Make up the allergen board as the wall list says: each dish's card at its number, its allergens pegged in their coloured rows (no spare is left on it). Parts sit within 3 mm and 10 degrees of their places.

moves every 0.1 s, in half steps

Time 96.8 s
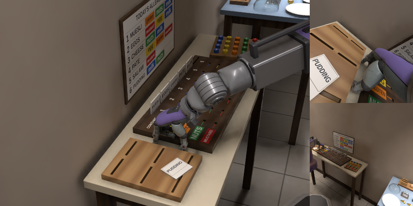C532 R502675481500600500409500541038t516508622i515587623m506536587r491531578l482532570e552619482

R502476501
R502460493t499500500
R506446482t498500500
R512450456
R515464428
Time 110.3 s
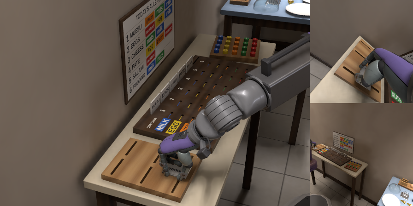C532 R505672447500600500408500538005t516530622i516565622m506536587r491531578l482532570e553617453

R510500524
R514500532t498500500i500503500
R515500536t500505499i500497500m500500498r500499498l500500499
R517498537500502500500t500510497i501492499m501498496r500499496l501499497
R517498537t498512496i502489498m501498496l502499496
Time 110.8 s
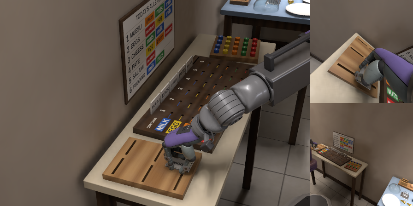C532 R508672454500600500408500539000t517536620i516561622m506535584r491531576l482532568e556617459

R517498537i501490498m501498496r500499496l502499496
R515500536t499491503i499507501m500502503r500501502l500501502
R515500536500502500500t498488504m500501503l499502504
R515498536m499502504
R514498532
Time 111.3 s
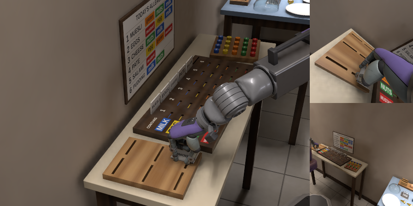C532 R511672462500600500408500540003t516533622i516565623m506536586r491532578l482533569e560616466

R512498526
R508500517t499496501l500500501
R506500509t499495501
R503500503t499494501
Rt498493501
Rl500500501
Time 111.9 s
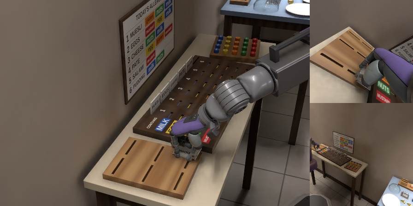C532 R513672465500600500408500540004t516532621i516566623m506536587r491532578l482533570e561616469

R502498501t497492502
R502496500
R501494498t497492502
R501486498t497492502
R500478500
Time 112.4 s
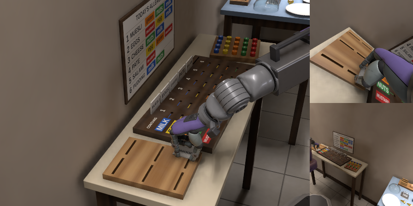C532 R513671465500600500408500540012t513524623i516566623m506536587r491532578l481532570e561616469

R500466502t501502499
R500460502t502505499
R500458502
R500462502
R502468501t500502500
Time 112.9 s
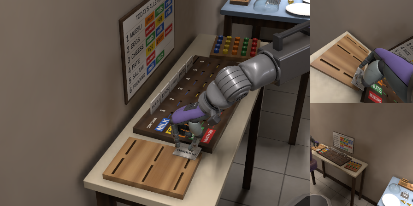C532 R513662465500600500408500540007t515529622i516566623m506536587r491532578l481532570e561609469

R502476500
R502486500
R500492502
hold
hold
hold
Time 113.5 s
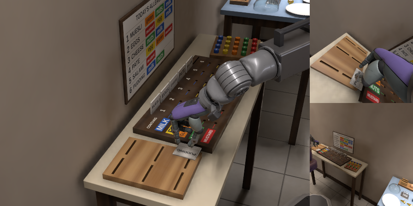C532 R513660465500600500408500540006t515530622i516566623m506536587r491532578l481532570e562606469

R500504500
R498510499
R498522499500502500500
R498530499
R498536500
